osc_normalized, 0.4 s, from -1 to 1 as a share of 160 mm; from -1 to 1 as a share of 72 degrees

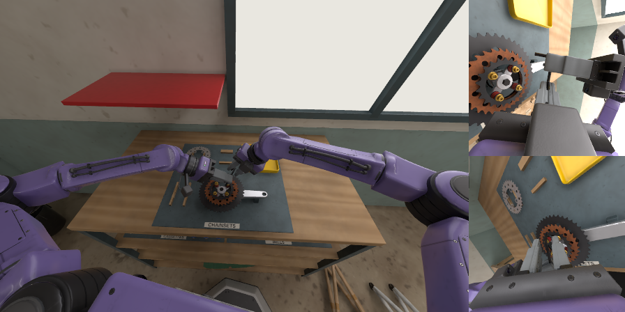R 490 99 145, 10 56 -82, -14 -81 -57, 24. L 440 111 148, 20 -82 -54, -10 -56 82, 4. Base. Head 13 46. Camera 129 18 598, 68 15 -72, 22 -98 0

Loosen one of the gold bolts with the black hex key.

[-0.001, 0.001, -0.002, 0.000, 0.000, 0.000, 1.00, 0.000, 0.000, 0.000, 0.000, 0.000, 0.000, 1.00, 0.000, 0.000, 0.000, 0.000, 0.000]
